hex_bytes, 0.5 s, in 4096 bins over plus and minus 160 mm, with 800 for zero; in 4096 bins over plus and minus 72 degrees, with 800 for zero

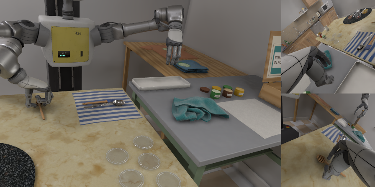R -356 472 751, 0 100 1, 85 0 52, 10, tips 17 32 122, 18 69 124, 7 47 80, -11 43 71. L 172 281 984, 0 100 -1, -5 1 100, 39, tips 14 -23 134, 25 -78 136, 6 -78 135, -11 -80 131. Base. Camera 1245, 6 44 90, 99 -13 0

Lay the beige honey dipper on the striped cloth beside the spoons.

7F8806833800800800FE981086280080D78F7F68008008008008008008008008008008008009F2800800800800800800800800800800800800800800800
